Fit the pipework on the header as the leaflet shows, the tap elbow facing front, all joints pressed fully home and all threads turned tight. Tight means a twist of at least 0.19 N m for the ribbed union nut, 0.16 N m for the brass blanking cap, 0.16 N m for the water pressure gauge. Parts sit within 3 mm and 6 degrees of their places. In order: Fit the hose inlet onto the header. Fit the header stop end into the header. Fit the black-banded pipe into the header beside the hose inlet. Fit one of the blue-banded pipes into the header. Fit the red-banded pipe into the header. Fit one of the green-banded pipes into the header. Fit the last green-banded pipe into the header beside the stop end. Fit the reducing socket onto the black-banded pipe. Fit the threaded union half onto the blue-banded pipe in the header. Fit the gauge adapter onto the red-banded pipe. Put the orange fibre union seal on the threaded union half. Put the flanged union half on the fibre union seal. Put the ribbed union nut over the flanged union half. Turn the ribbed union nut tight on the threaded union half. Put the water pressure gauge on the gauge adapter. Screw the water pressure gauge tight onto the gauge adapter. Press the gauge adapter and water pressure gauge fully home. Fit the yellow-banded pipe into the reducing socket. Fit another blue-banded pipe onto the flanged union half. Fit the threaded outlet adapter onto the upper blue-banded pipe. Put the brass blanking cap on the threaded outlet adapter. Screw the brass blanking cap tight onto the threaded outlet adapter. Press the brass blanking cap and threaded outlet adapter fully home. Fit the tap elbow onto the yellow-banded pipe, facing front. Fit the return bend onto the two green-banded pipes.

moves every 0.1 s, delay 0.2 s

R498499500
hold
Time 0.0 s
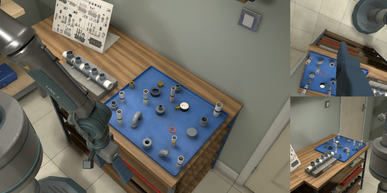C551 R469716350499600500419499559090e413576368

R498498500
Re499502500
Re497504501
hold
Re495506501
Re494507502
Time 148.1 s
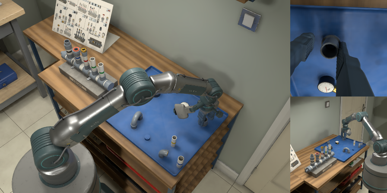C551 R574796444499600499416499445048e495689412

R499499500500500500460
R499499500500500500460
R499498499500500499464
hold
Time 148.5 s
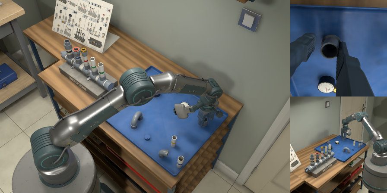C551 R574796444499600499416499445031e495689412

hold
hold
hold
R497490501
R493480503
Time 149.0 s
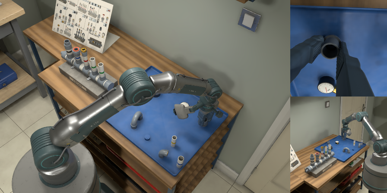C551 R574796444500600499416500445031e495689412

R479472511500501500500
R464471519
R453474525
R449476526
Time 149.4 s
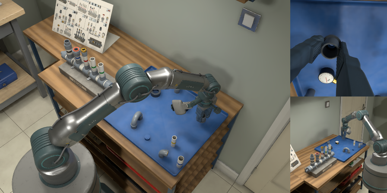C551 R567788448500600499416500446031e488680413

R449478526
R449478527
R449479527500501501500
R449479527
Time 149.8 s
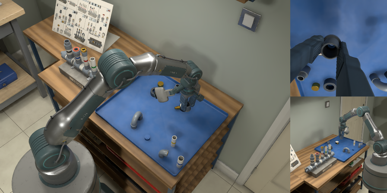C551 R547779458501600499416500446031e475668416

R449478526
R448478527
R448479527
R448479527500501501500
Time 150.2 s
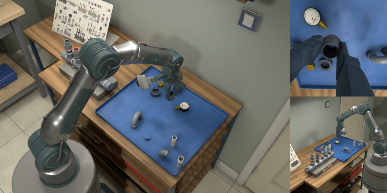C551 R527771469501600499415500447031e462659418

R449479527
R450478527
R450478527
R449478526501501501500
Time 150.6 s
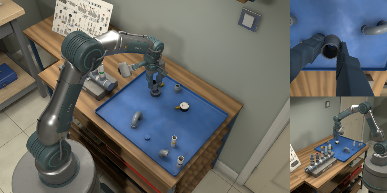C551 R507763480501600499415500448031e449653419

R449479526
R449479526
R450479527
R450478527
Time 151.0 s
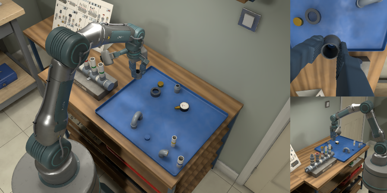C551 R486755490501600499414500449031e439649419

R450478527500501501500
R450479526
R450479526
R450479526
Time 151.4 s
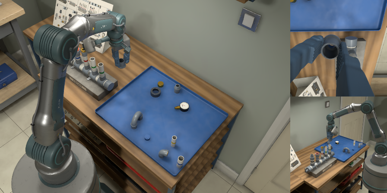C551 R467747501501600499414500450031e431648420

R450478526
R450479526501501501500
R450479526
R450479526
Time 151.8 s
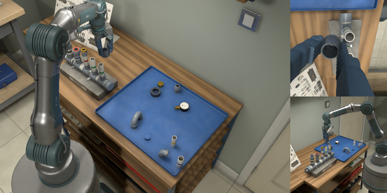C551 R446739512501600499413500450031e424648423

R450479526
R450481526
R450488526500501501500
R451500525
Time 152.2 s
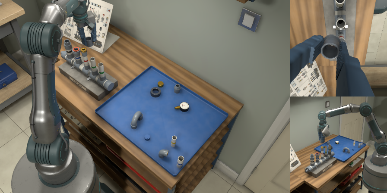C551 R426731523501600499413501451031e417651429

R461520520
R474536512
R488538504
R496529500501500500500
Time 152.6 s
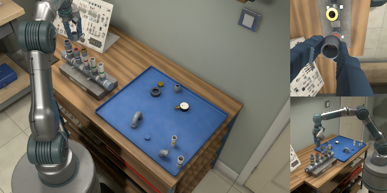C551 R410737531501600499413500451031e411656438

R500514499
R501505498
hold
hold
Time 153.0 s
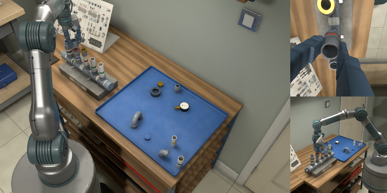C551 R409746532501600499413500451031e411658440

R500498499
R500500499
R500504499500500501500
R501508499
R501509499
